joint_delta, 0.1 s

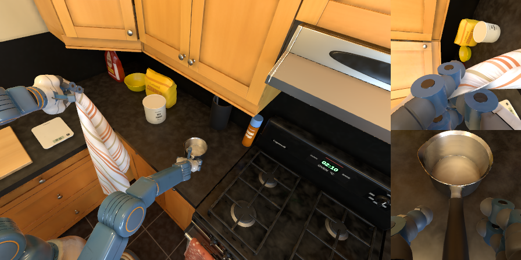R joints -31 73 -36 64 72 19 23, 726 47 1012, 63 32 -71, 45 -89 0, 55, tips 0 -39 116, 16 38 117, -15 38 117. L joints 9 -21 22 109 -63 50 69, 416 308 1482, 78 45 -42, -28 -36 -89, 0, tips 0 -3 112, 24 1 114, -24 3 113. Torso joints 270. Camera 296 -293 1870, 53 41 -74, 67 -74 8

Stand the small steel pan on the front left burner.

R500500500500500500499501t500500499i500500500m500500500 L500500500500500501500500t500489490i492510494m508508495
